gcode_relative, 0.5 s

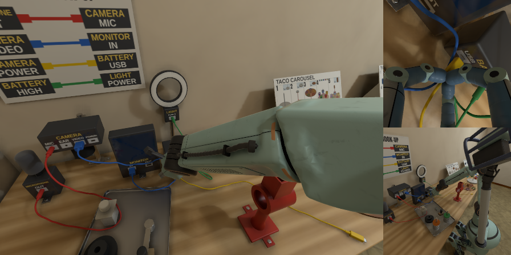R 508 117 43, 62 0 -78, 32 -91 26, 1, tips 0 -9 134, 5 3 131, -8 6 134. Base. Camera 106 182 487, 78 -26 -56, -32 -95 0

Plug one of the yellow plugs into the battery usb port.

G91 G1 X9.9 Y-3.0 Z-6.0 A0.0 B0.0 C0.0 S0.0
M100 (index) -2.5 -1.0 -1.0
M100 (middle) 2.7 -1.3 -1.5
